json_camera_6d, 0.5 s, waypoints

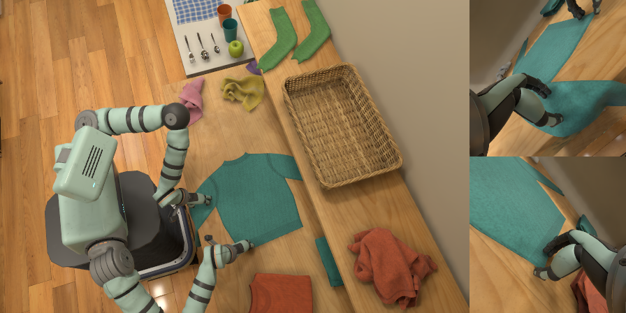R 25 349 1271, 3 38 92, 92 -37 12, 34, tips 12 16 105, 18 63 106, 3 63 105. L -139 193 1344, 3 38 92, -97 22 -6, 44, tips 12 -11 104, 18 -68 105, 4 -68 105. Base. Camera 2130, -4 -38 -93
{"right": {"position": [0.025, 0.349, 1.271], "rotation": [-0.382, -0.849, 0.365, 0.923, -0.365, 0.118], "gripper": 0.034, "thumb": [0.012, 0.016, 0.105], "index": [0.018, 0.063, 0.106], "middle": [0.003, 0.063, 0.105]}, "left": {"position": [-0.139, 0.193, 1.344], "rotation": [0.229, 0.898, -0.376, -0.973, 0.224, -0.058], "gripper": 0.044, "thumb": [0.012, -0.011, 0.104], "index": [0.018, -0.068, 0.105], "middle": [0.004, -0.068, 0.105]}, "base": [0.000, 0.000, 0.000]}

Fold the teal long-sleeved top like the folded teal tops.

{"right": {"position": [0.026, 0.352, 1.278], "rotation": [-0.382, -0.850, 0.364, 0.924, -0.365, 0.117], "gripper": 0.034, "thumb": [0.013, 0.016, 0.105], "index": [0.018, 0.062, 0.106], "middle": [0.003, 0.063, 0.105]}, "left": {"position": [-0.139, 0.196, 1.351], "rotation": [0.221, 0.901, -0.374, -0.975, 0.219, -0.048], "gripper": 0.046, "thumb": [0.013, -0.010, 0.105], "index": [0.018, -0.068, 0.105], "middle": [0.004, -0.068, 0.105]}, "base": [0.000, 0.000, 0.000]}
